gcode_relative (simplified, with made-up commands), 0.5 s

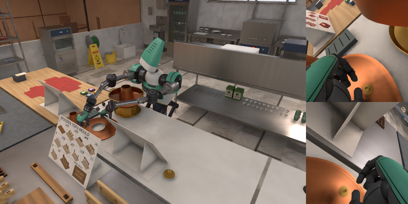R 789 -192 51, 4 -1 -100, 99 -13 4, 5, tips 17 32 107, 18 62 108, 6 43 74, -10 40 66, -22 39 60. L 593 -128 45, -2 -4 -100, 22 97 -4, 5, tips 17 -32 106, 18 -62 108, 6 -43 74, -10 -40 66, -21 -39 60. Base. Camera 1560 948 981, -73 -48 -48, -54 84 0

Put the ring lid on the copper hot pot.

T1 G91 G1 X0.6 Y1.1 Z-8.0 A-0.1 B-0.2 C0.8 S5.1
T2 G91 G1 X0.6 Y-0.7 Z-7.6 A-0.1 B0.0 C-0.3 S4.9
